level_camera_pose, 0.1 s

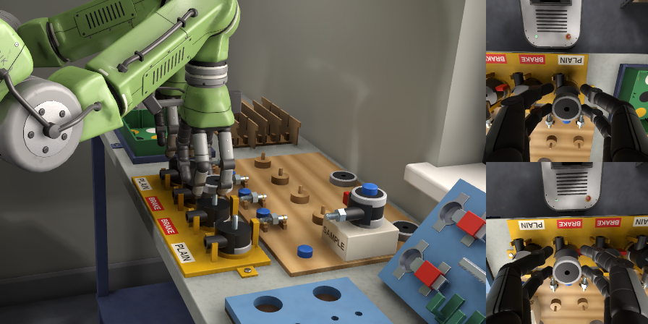R -41 368 874, 0 100 0, -35 0 94, 40, tips 18 -28 146, 18 28 146, -18 30 147, -18 -30 147. L -97 369 1032, 0 100 0, -35 0 94, 40, tips 18 28 146, 18 -28 147, -18 -30 147, -18 30 147. Base. Camera 442, 2 36 93, 100 -5 0
R490592468500600500465500594040t500500500i500500500m500500500r500500500 L476592508500600500465500594040t500500500i500500500m500500500r500500500 B500500500

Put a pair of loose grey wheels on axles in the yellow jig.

R490592468500600500465500594043t500497500i500503500m500488496r500511497 L476592508500600500465500594044t500504500i500497500m500511497r500489497
